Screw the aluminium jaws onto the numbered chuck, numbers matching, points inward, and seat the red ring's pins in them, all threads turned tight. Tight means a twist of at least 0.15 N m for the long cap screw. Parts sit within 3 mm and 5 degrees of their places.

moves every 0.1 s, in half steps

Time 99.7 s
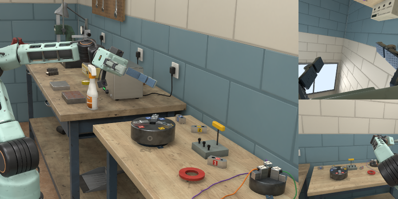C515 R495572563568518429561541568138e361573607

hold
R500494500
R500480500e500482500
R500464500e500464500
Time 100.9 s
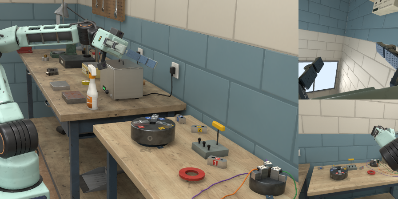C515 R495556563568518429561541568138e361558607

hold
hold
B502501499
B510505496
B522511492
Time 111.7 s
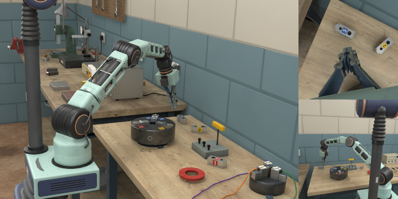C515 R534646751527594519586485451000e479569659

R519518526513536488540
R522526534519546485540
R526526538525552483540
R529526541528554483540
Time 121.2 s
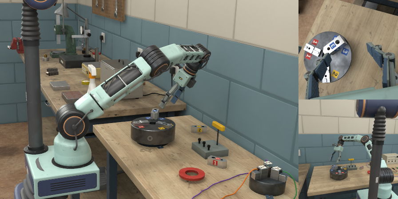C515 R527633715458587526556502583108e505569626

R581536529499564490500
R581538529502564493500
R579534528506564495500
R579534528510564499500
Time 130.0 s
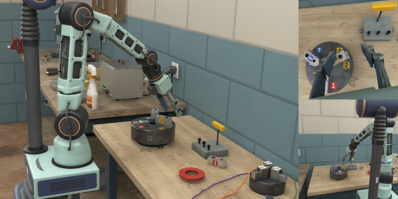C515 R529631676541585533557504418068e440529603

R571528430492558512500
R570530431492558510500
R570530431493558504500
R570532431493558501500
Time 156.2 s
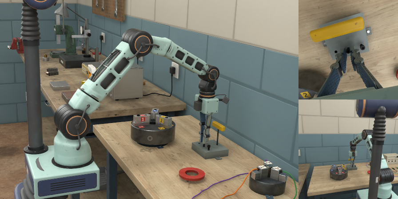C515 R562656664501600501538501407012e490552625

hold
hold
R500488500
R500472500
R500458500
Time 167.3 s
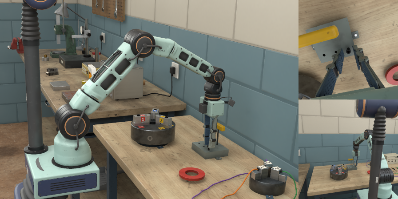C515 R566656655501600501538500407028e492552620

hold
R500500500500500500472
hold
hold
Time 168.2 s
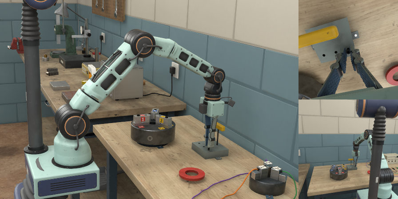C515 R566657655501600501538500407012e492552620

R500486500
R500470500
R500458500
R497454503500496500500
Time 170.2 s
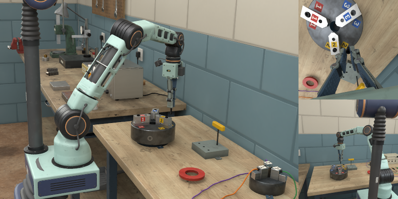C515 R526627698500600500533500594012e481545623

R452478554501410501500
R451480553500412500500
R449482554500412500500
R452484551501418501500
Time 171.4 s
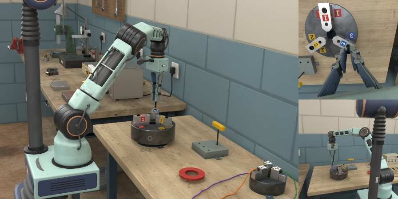C515 R510626714500600500442500582012e484550631

R500508500499500496500
R499510499
R499510499500500497500
R501512499
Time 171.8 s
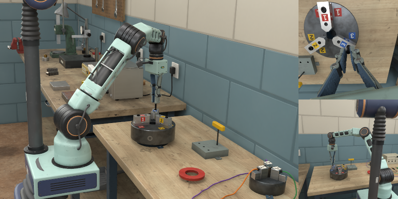C515 R510628714502600500442501582012e483550631

R500512500
R500512500
R500510500
R500510500
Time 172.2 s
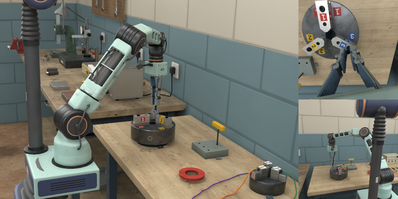C515 R510631714502600500442501582012e484550631

R500512500
R500512500
R500510500
R500510500
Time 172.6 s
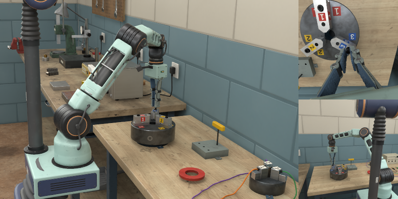C515 R510633714502600500442501582012e484551631

R500512500
R500512500
R500510500
R500510500
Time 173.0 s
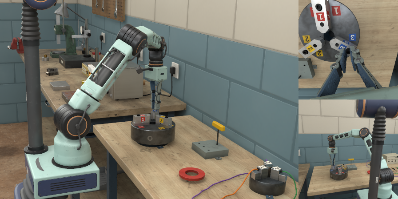C515 R510636714502600500442501582012e485551631

R500508500
R500504500
hold
hold
R500504500500548500500
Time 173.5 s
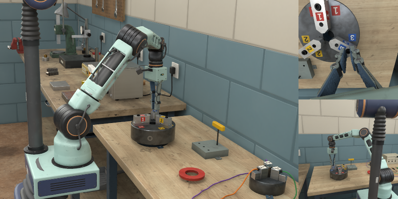C515 R510636714502600500442501582012e485551631

R500504500500594500500
R500504500500608500500
R500504500500612500500
R500504500499614501500
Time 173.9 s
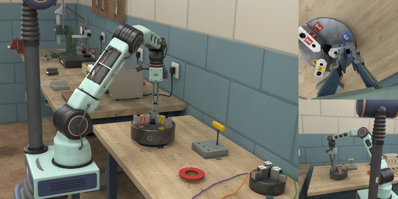C515 R510636714501600499515501599012e481550634

R500502500499614501500
R500502500497612500500
R500502500497612500500
R500502500500610500500
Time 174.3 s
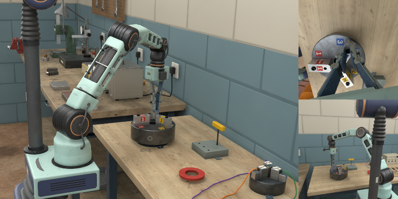C515 R510636714499600498584502554012e477549637

R500502500500612500500
R500502500499610501500
R500502500499612501500
R500502500500612500500
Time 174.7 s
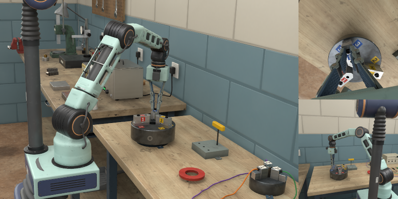C515 R510637714497600500596503472012e473547638

R500502500500610500500
R500502500499610501500
R500502500499612501500
R499502499500612500500
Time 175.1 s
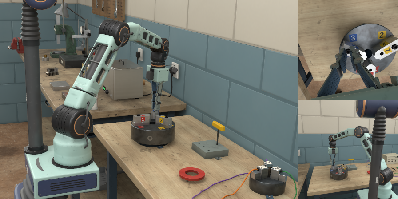C515 R511637714498600502542503409012e468546640

R497502500500610500500
R497502500501612501500
R497502500501612501500
R497502500501612501500
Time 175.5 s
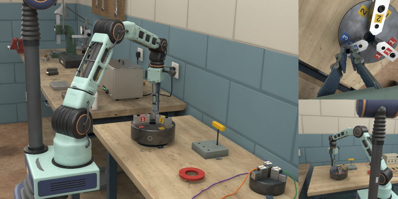C515 R510637714501600503460503408012e463545641

R497502500501612501500
R497502500501610501500
R497502500501612501500
R497502500501612501500
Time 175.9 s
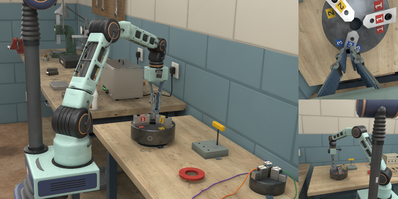C515 R510637714502600503405502470012e459545644

R497502500500602500500
R499500501500564500500
R499500501500522500510
R499500501500504500508
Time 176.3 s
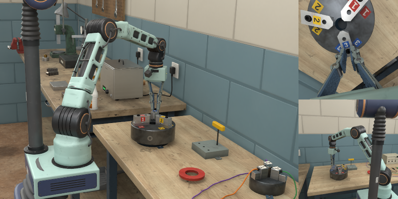C515 R510637714502600502402502519012e456546646

hold
hold
hold
hold
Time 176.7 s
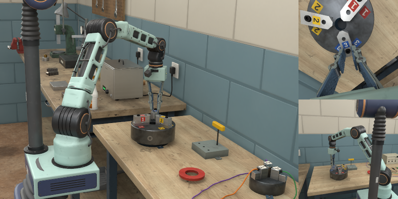C515 R510636714502600502402502519020e456545646

R500500500
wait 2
R506468495500490500500
R515440489500476500520
R535444476499446499500
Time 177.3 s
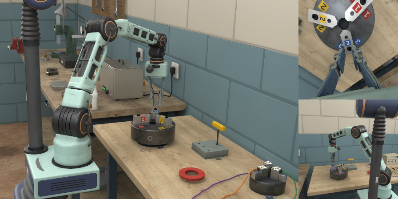C515 R511630713502600502401502510020e457544644

R553470466497416500500
R561490460497404500500
R563502459497402500500
R561506460499402501500
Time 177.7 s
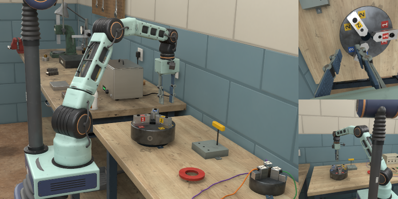C515 R524626705502600501417502445040e464544640

R563508459499400501500
R562506458499398499500
R561506460499398499500
R561506460499402499500
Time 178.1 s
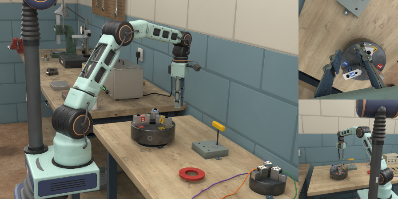C515 R538627696502600501478502402040e473546636

R561508460499402501500
R560506459499400501500
R560506459500400500500
R560506459500402500500
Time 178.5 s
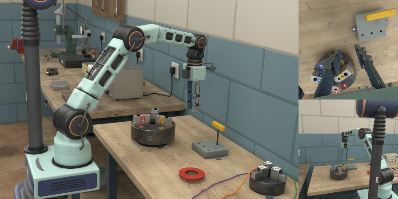C515 R551629687500600501552501414040e483550631

R560506459499402499500
R561506460499400499500
R561506460500400500500
R561508460499400501500
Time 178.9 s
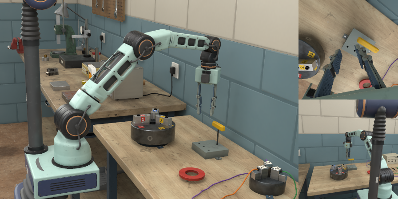C515 R565630678500600501596500473040e493556627

R559508460500404500500
R548508467500420500500
R537510475500438500500
R520508490500466500500
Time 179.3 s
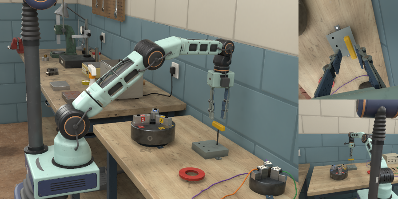C515 R576632671499600500594500533040e502564624

R506502497500488500500
hold
R500500500
R500504500
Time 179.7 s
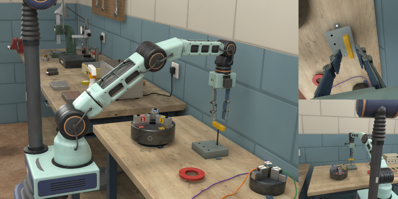C515 R577632670499600500592501538040e502565624

R500520500500500497500
R503538500
R503544500
R500542500
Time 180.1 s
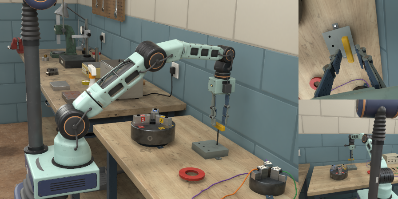C515 R577639671500600500592500538040e503564624

R500530500
R500520500
R500510500
hold
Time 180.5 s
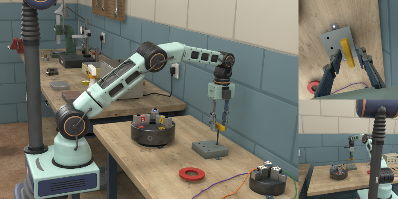C515 R577644671500600500592500538040e503565623

hold
R500500500500500500460
R500500500
hold
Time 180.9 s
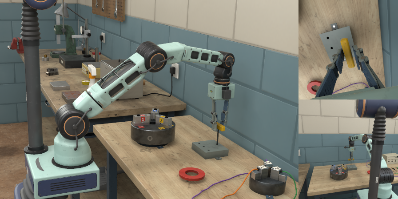C515 R577644671501600500592499538021e503565623

hold
hold
hold
hold
hold
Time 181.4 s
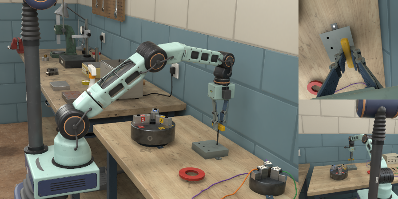C515 R577644671500600500592499538016e503565623

R500478500
R500456500
R500442500
R496440501500498500500
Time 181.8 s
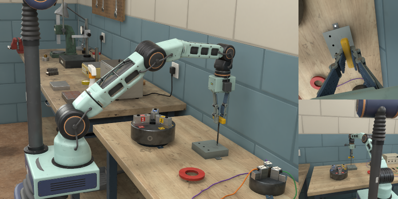C515 R577634671501600500592499538016e502564624

R477444505500488500500
R456452511500476500500
R431458517500464500500
R416460520500456500500
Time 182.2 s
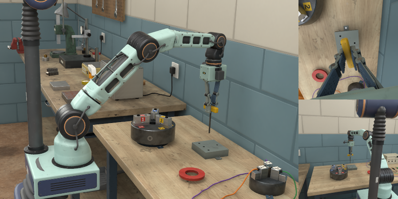C515 R565624673501600501582499557016e495556622

R410460520499452501500
R407460520499450501500
R410462520500450503500
R408460521500452503500
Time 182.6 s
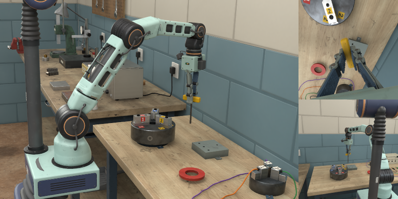C515 R545615678501600500555499584016e482544617

R408460521500452503500
R408462521500450503500
R408462521500450503500
R408460521499452501500
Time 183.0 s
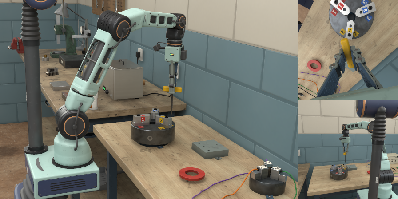C515 R524607682501600500520500598016e470537614

R408460521499452501500
R408462521500450503500
R408464521500450503500
R410472520500452503500
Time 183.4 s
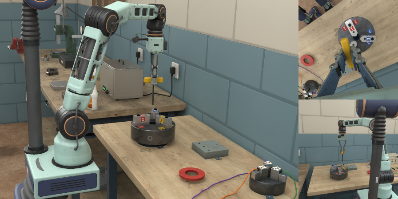C515 R504599687500600500482500598016e460533612

R416502520501454501500
R427534518500460500500
R457552512499476501500
R484554506
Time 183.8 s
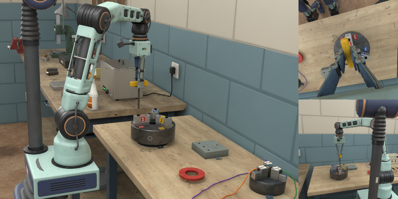C515 R491606690500600499459501591016e454532611

R499534501501498501500
hold
hold
hold
hold
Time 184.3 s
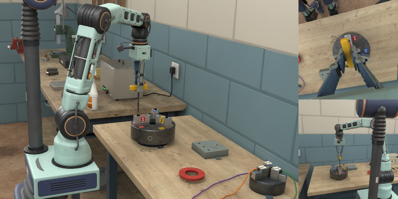C515 R491609690500600500458500591016e454532611

R501500499
R501506499500508500500
R501514499503518500500
R503518500503518500500
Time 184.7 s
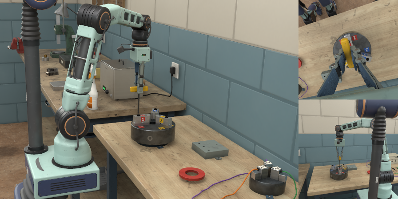C515 R491611689500600501466499594016e453531611

R501516499
R500510500500528500500
R500504500500572500500
R500502500500604500500
